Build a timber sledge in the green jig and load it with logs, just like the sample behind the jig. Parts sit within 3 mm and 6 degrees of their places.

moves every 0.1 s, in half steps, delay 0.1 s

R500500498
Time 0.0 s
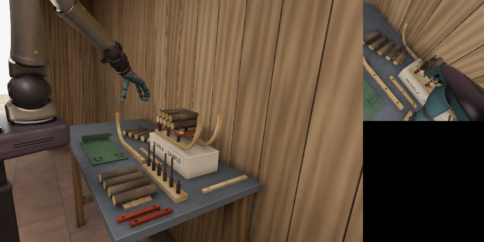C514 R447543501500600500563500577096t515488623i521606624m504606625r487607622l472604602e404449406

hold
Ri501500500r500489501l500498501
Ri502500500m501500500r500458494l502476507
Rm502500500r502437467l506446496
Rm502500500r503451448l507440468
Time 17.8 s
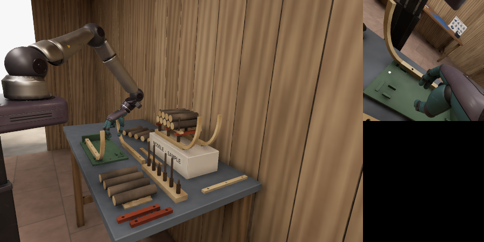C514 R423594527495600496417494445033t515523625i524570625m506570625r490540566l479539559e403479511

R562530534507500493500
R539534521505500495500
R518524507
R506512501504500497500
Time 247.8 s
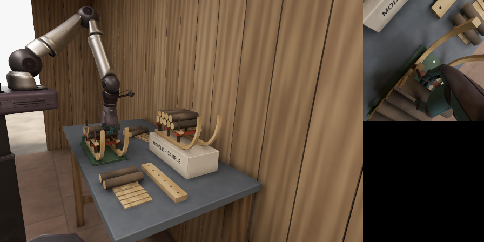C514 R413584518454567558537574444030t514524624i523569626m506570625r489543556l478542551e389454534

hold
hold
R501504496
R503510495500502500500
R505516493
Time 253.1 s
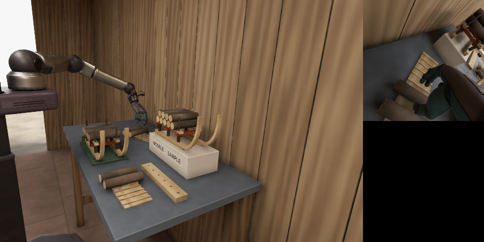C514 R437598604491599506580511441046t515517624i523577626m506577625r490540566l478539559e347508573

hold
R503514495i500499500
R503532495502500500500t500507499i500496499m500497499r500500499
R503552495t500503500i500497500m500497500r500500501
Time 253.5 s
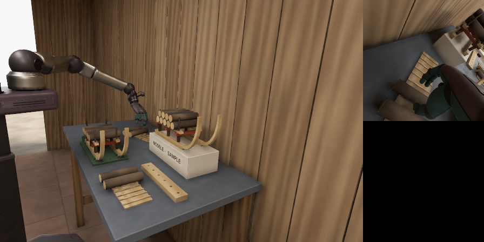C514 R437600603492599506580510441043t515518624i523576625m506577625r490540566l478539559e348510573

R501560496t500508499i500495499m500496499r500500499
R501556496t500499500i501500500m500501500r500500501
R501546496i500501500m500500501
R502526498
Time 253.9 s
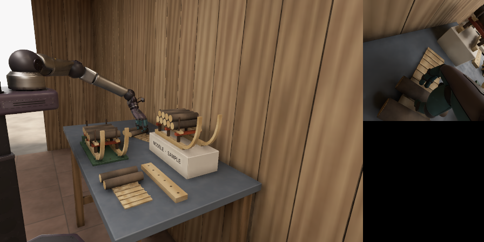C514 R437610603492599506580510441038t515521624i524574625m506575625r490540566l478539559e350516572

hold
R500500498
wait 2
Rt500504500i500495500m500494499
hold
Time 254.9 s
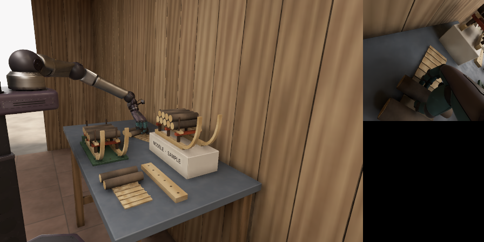C514 R437612603492599506580510441034t515521624i524570625m507570625r490540566l478539559e350518572

Rt502523494i498490498m499489497r500500497
Rr500500497l501501497
R500490498i499488497m499488496r500500497
R500478498r500500497l500500498
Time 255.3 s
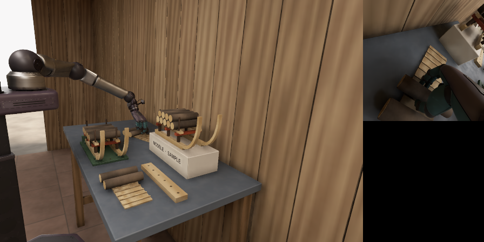C514 R437612603492599506580510441030t515524624i523570625m506569625r490540562l479540556e350517572

R499456494500502500500t502522494m500489496r500500497l500500498
R496430491500506500500
R490412480500508500500i499490498r500501497l500501498
R479402467498510500500
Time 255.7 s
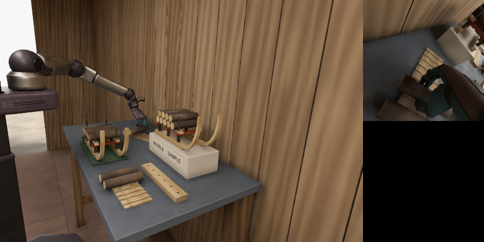C514 R437603603492599507579510440030t515524624i524569625m506569625r490540559l479540554e347510573

R468402451498512500500
R459408439498512500500r500501498l500501498
R450418424498514500500
R444426415498514500500
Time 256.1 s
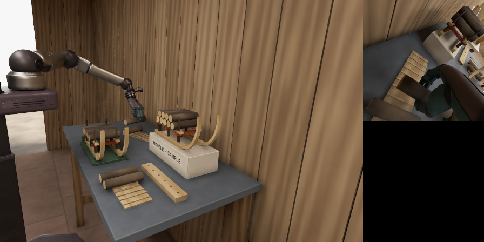C514 R431587594493600507575510434030t515524624i524569625m506569625r490541557l478541552e336497572

R439436408498514500500r499502499
R435446403496514501500
R433454399496514501500
R430460398496514501500
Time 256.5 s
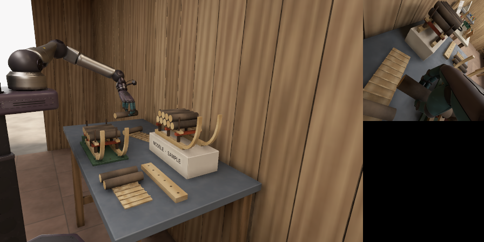C514 R420576578493600506569509428030t515524624i524569625m506569625r490543556l478542551e323485568

R430466396498514500500
R430470394498514500500
R430480396498512500500
R432492397498512500500
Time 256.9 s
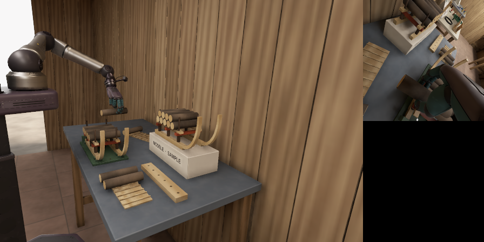C514 R407570560494600506562509422030t515524624i524569625m506569625r490543556l478542551e311477562

R439510408496512501500
R452530426496512501500
R467544448498510500500
R482546469
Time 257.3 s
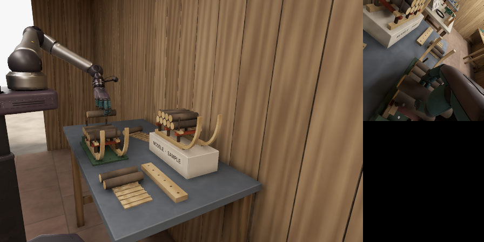C514 R397572545494600505557508418030t515524624i524569625m506569625r490543556l478542551e305476559

R491536484500504500500
R496520493
Rt503523494i498489497
hold
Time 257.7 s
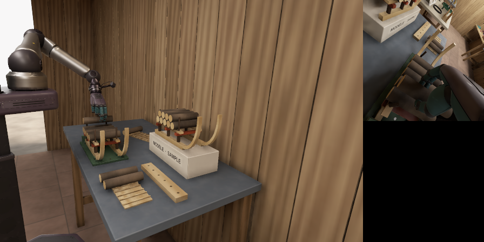C514 R395578543494600505555507417030t515524624i524569625m506569625r490543556l478542551e305478560

hold
R500512498
R500526500500500498500
R500530500
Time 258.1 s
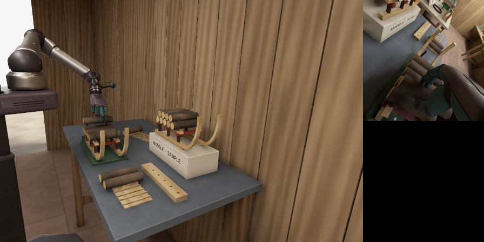C514 R395580543494600505555507417030t516524624i523569625m506569625r490543556l478542551e306480561

R498524502
R498514500
hold
hold
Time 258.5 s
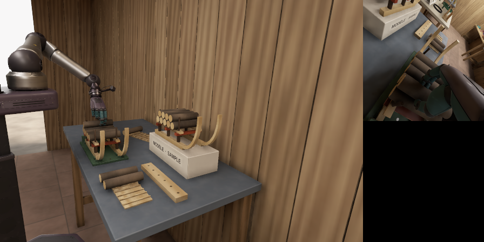C514 R395584543495600505555507416030t515524624i523569625m506569625r490543556l478542551e306482562

Rt502517496i500492498m500492498
Rt500506499i500497499m500497499
R500498498t500499500i500501500m500501500
R502494498t500497500i499503500m500503500
R501482496t500495500i499505500m500505500
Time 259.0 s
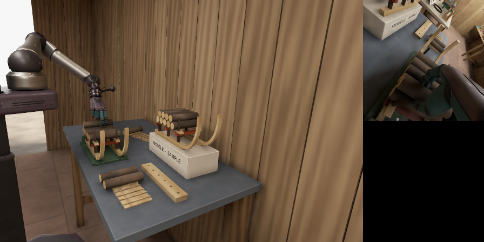C514 R395583543495600505555507416035t515521625i523571625m506571625r490543556l478542551e306482562

R501470496t500494500i500506500m500506500r500498504l500498504
R504450499502498500500t500497500i501504500m500504500r500499504l500499503
R508438509502496500500r500498507l501498505
R516442527502492500500r500500504l501500503
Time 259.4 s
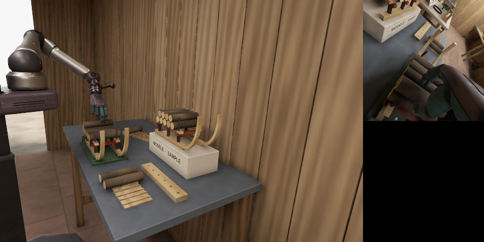C514 R395576544495600505556507417044t515517624i524576625m506576625r490541560l478540555e304477559

R524460550500490500500r500500503l500500503
R538486578500488502500r500500502l500500502
R546508597502486502500r500500502e535532530
R551526610502486502500r500500502l501500501
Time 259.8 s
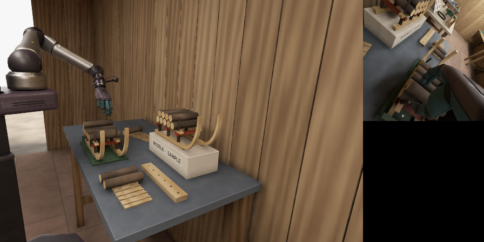C514 R401572556494600505561508421044t515517624i524576625m506576625r490541564l478540558e308477561

R551536612502484500500l501500501
R551540612502484500500r500499501
R551542612504484501500l500499501
R552542614504484501500
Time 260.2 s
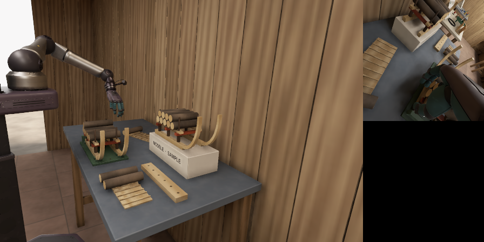C514 R410579577493600505568508428044t515517624i524576625m506576625r490540566l479539559e317487567

R552542614504484501500
R552544614504482499500
R551544610504484501500
R547550601504484501500
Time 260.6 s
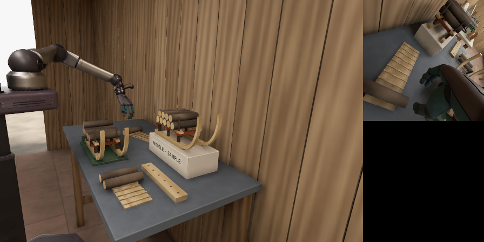C514 R420587598492600506575510435044t515517624i524576625m506576625r490540566l478539560e329497572

R540554588504486501500
R526554560504488499500
R515546536502492500500
R507528513
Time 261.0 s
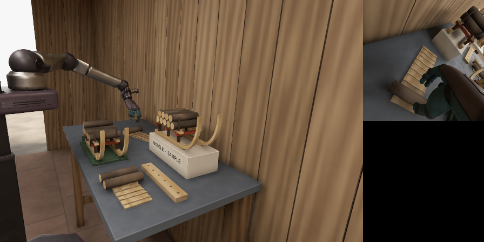C514 R425596611491599506580511441044t515517624i524576625m506576625r490540566l478539560e340507573

R503512504502498500500
hold
hold
hold
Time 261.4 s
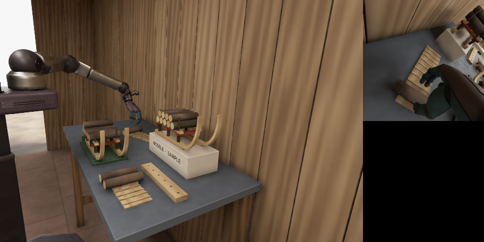C514 R426598611491599507581511442044t515517624i524576625m506576625r490540566l478539560e340509573

hold
hold
R501496496
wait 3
R502516498t500501500
R502534498t500506499i500497500m500497500l501500499
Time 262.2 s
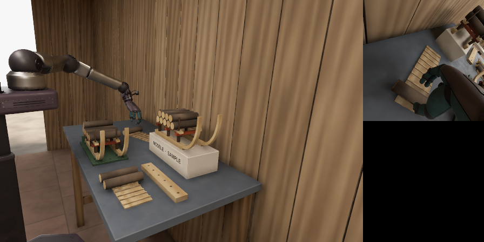C514 R426598611491599507581511442044t515517624i524576625m506576625r490540566l478539560e340509573

R502554498t500501500i500500501m500499500l501500500
R502562498t500507499i500497500m500497499r500500499l500500499
R500558498500500500500t500499500i500499500m500499500r500500501l500500501
R499546496r500500501
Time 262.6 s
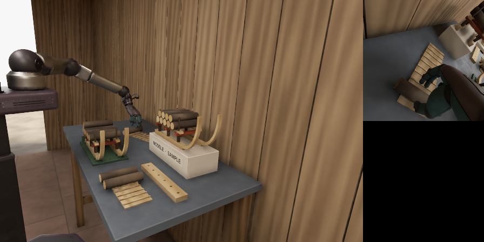C514 R426607611491599506580511442037t515522624i524574626m506574625r490540565l479539559e343516573

R499526496m500501501
hold
hold
hold
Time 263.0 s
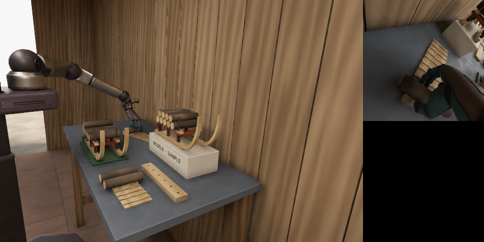C514 R426612611491599506580511442040t515520624i524574626m506575626r490540566l479539560e344518573

Rt500504501i500495500m500494500
hold
Rt500505500i500494500m500494500
Rt500502500i500499500m500499500
Rt500510498i499496499m500496498r500500498l500501499
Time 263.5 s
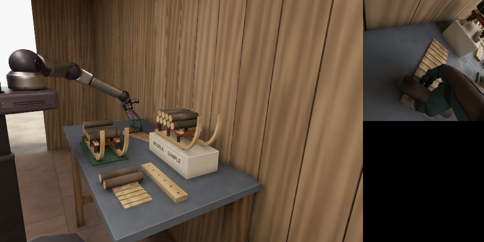C514 R426612611491599506580511442033t515522625i524570626m506570626r490540566l479539560e344518573

Rt501519495i499492498m500492497r500500497l501500497
R502496498t502525493i499489497m499489496r500500497l501500497
R502482498i499489497m499489496r500500497l501500497
R501464496i499487497m499487496r500500497l501500497
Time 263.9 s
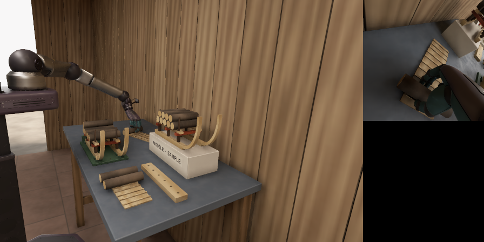C514 R426612611491599506580511442030t515524624i524569625m506569625r490540563l479539557e344518573

R498436490503504504500r500500497
R496414480506508507500m500488496r500500497l500500498
R491402463506510509500
R485400444506510511500t502524493i498488497r500501497l500501498
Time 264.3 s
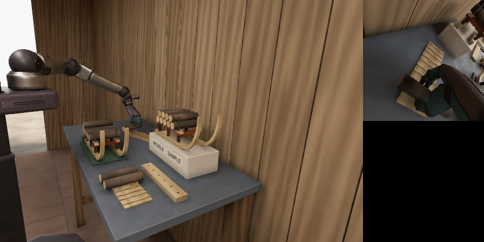C514 R426601609489599509578514440030t515524625i524569626m506569626r490540560l479539554e340507573

R478406423506512511500
R473412406509512513500
R470424392509514513500r500501499l500501499
R466434384509514513500
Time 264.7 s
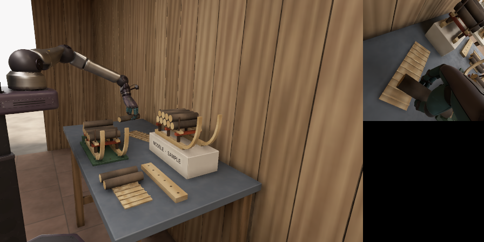C514 R421584596483598515573522435030t515524625i524569626m507569626r490541558l479540552e334487570

R465444378508514511500
R465452377508512511500r499501499l500501499
R464458373508512511500
R464464371508514511500
